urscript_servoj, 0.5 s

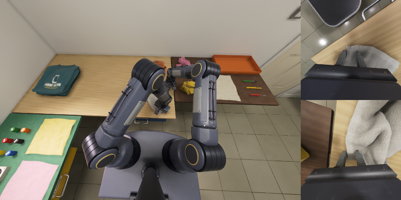R joints -4 70 -1 68 -22 47 -1, 583 -121 777, -2 5 -100, -35 94 6, 29. L joints -46 71 -13 98 -14 25 17, 377 -63 774, 3 4 -100, 60 80 5, 31. Torso joints 548. Base. Head 3 60. Camera 38 3 1544, 49 3 -87, 5 -100 0
servoj([-0.0719, 1.2229, -0.0235, 1.1823, -0.3815, 0.8126, -0.0156]) # right
rq_move(187) # right
servoj([-0.8046, 1.2389, -0.2245, 1.7168, -0.2495, 0.4409, 0.2951]) # left
rq_move(183) # left
set_torso([0.548])
set_base([0.000, 0.000, 0.0000])
set_head([0.0512, 1.0524])

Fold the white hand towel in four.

servoj([-0.0847, 1.2276, -0.0333, 1.1896, -0.3875, 0.8027, -0.0002]) # right
rq_move(203) # right
servoj([-0.7897, 1.2378, -0.2228, 1.7207, -0.2521, 0.4311, 0.2853]) # left
rq_move(200) # left
set_base([0.000, 0.000, -0.0003])
set_head([0.0542, 1.0516])
